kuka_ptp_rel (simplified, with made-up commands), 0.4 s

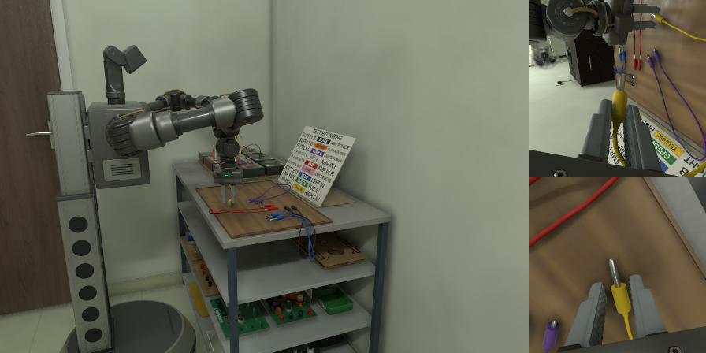R joints 105 18 -113 122 -67 3 125, 426 -136 31, 0 0 -100, -91 41 0, 25. L joints 104 49 -102 107 -21 34 156, 527 102 244, -2 -90 -43, 29 41 -87, 14. Torso joints 634. Base. Camera 39 -1516 501, 35 90 -26, 93 -36 0

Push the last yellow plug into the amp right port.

R: PTP_REL {A1 -0.85, A2 -0.06, A3 -0.35, A4 -0.29, A5 0.15, A6 -0.89, A7 -0.28}
L: PTP_REL {A1 0.00, A2 -0.06, A3 0.00, A4 -0.04, A5 -0.01, A6 -0.01, A7 0.02}
L: GRIP(0.1)
